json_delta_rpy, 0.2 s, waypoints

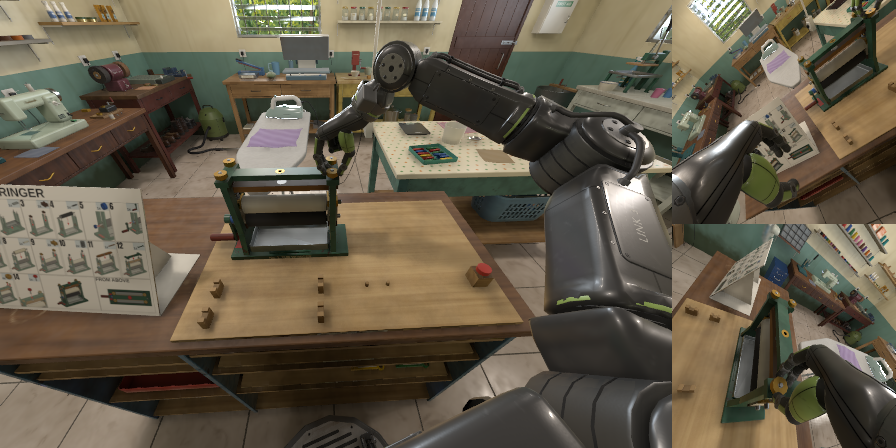R 540 -168 278, 0 0 -100, 66 75 -1, 16, tips 16 34 123, 25 68 125, 5 63 124, -10 42 57, -22 41 52. L 353 332 340, 0 -1 -100, -97 26 0, 40, tips 14 -20 124, 24 -74 126, 7 -75 125, -10 -40 66, -22 -40 59. Base. Head -18 42. Camera 102 -23 527, 70 -24 -67, -32 -95 0

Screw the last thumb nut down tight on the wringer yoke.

{"right": {"position": {"x": -4.5, "y": -2.5, "z": 0.8}, "rotation": {"roll": -0.1, "pitch": -0.2, "yaw": -22.5}, "grip": 0.01, "thumb": {"thumb_x": 2.8, "thumb_y": 26.0, "thumb_z": -12.3}, "index": {"index_x": -3.6, "index_y": -22.0, "index_z": -7.7}, "middle": {"middle_x": 0.0, "middle_y": -13.9, "middle_z": -6.3}, "ring": {"ring_x": -0.1, "ring_y": 0.2, "ring_z": -0.3}, "little": {"little_x": 0.2, "little_y": 0.5, "little_z": -0.5}}, "left": {"position": {"x": 0.2, "y": -0.4, "z": -0.1}, "grip": 0.42, "thumb": {"thumb_x": 0.1, "thumb_y": 0.2, "thumb_z": 0.0}, "index": {"index_x": 0.0, "index_y": 0.3, "index_z": 0.0}, "middle": {"middle_x": 0.0, "middle_y": -0.1, "middle_z": 0.0}, "ring": {"ring_x": -0.1, "ring_y": 0.0, "ring_z": -0.1}, "little": {"little_x": 0.3, "little_y": 0.1, "little_z": -0.6}}, "base": {"forward": 0.1, "left": -0.1, "turn_left": 0.0}}
